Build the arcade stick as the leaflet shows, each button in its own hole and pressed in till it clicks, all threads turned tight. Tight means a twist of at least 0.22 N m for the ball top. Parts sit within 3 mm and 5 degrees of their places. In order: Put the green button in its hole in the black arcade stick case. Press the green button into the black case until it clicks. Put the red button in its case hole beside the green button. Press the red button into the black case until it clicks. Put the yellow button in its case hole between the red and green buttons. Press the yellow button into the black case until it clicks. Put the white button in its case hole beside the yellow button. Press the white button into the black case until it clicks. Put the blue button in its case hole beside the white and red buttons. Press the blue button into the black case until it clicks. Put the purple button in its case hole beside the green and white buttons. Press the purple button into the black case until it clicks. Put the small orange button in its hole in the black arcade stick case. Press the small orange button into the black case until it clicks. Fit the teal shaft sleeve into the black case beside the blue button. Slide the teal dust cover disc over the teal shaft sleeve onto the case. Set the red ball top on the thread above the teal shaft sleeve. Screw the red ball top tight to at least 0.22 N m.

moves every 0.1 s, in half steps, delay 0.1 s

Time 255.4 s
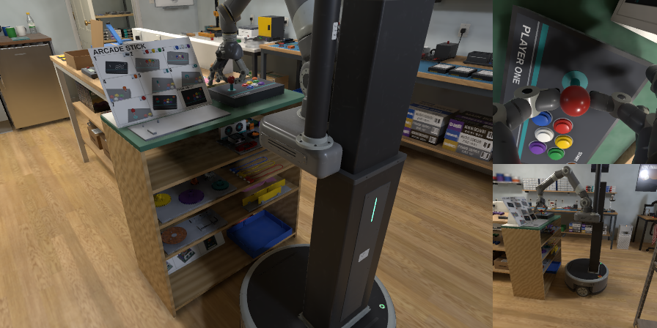C529 R483595604500600500418500557028t500473657i530594676m500525659r470595676e530482529

R500500500500600500500
R500502500500600500500
R500500500500600500500
R500500500500600500500
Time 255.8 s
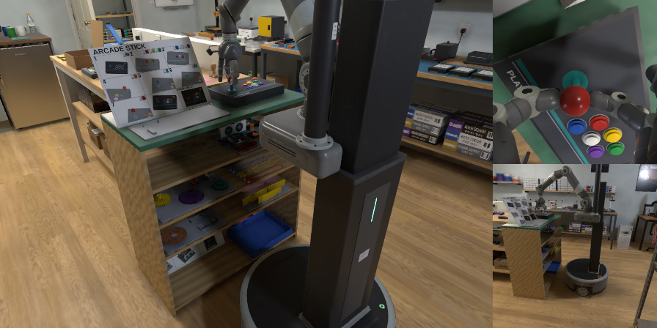C529 R483595604500600500480500598028t500473657i530594676m500525659r470595676e525482527

R500502500500600500500
R500500500500600500500
R500500502500600500500
R500500502500600500500
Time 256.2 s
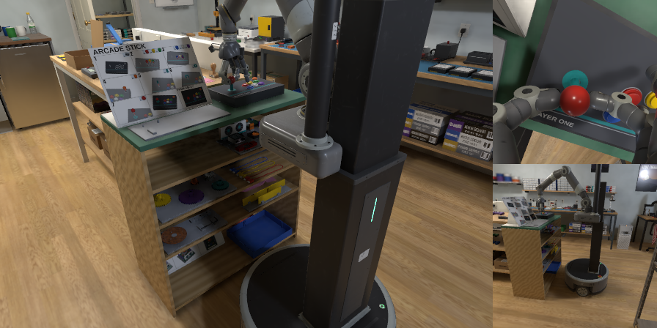C529 R483595604500600500554500584028t500473657i530594676m500525659r470595676e520482524

R500500500500600500500
R500500500500600500500
R500500500500600498500
R500500502500600498500
